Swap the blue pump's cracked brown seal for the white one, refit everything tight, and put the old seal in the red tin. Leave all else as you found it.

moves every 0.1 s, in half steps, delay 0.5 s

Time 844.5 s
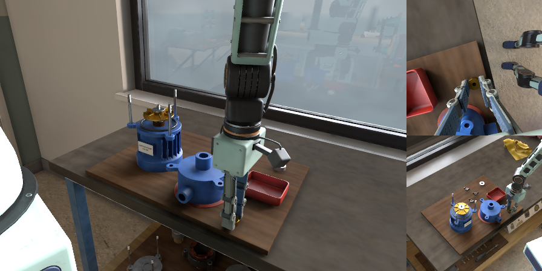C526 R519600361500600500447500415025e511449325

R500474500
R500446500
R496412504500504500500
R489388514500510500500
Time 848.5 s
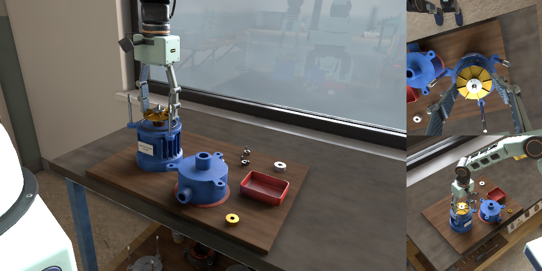C526 R475567422500600500414500551079e475444352

R517422508500504500500
R537446519500510500500
R560474530500516500500
R585506541499522501500e539542532
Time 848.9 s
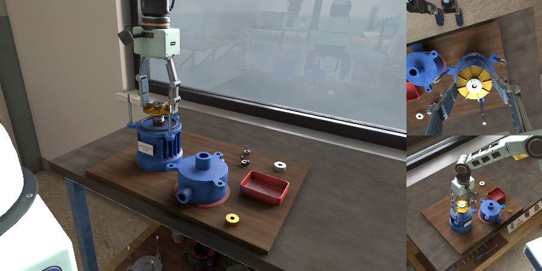C526 R475559422500600500414500551079e474439348

R602528550500528500500e547560543
R607542551501530499500
R598548548503528500500
R583568541503522500500
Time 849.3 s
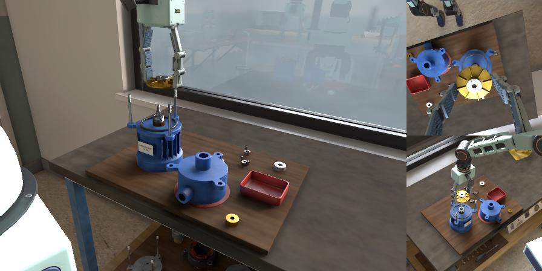C526 R481545425500600500417500556079e475438346

R567590535501518499500
R544610524501512499500
R523620514503506497500
R510622507503504497500
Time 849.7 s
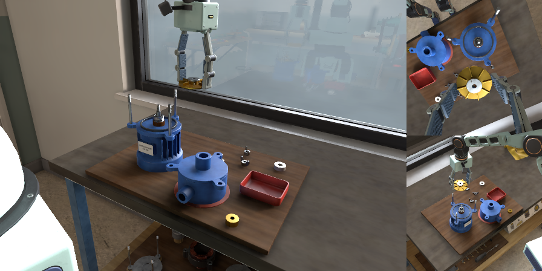C526 R502552435499600499431500572079e485454356

R500612503
R497594500
R497574500
R500548500
